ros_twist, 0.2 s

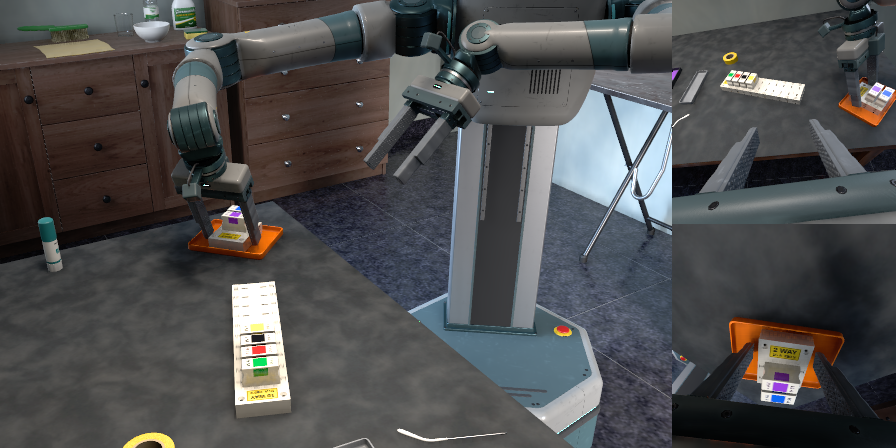R 483 -551 27, -38 6 -92, -16 -99 0, 86. L 548 -258 197, 49 -57 -66, -76 -64 -1, 72. Camera 1624 -192 614, -89 -13 -44, -13 99 -1

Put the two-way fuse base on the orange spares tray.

right_twist: {linear: {x: 0.000, y: -0.001, z: 0.153}, angular: {x: 0.00, y: 0.00, z: 0.00}}
right_gripper: {position: 0.086}
left_twist: {linear: {x: 0.000, y: 0.000, z: 0.000}, angular: {x: 0.00, y: 0.00, z: 0.00}}
left_gripper: {position: 0.072}
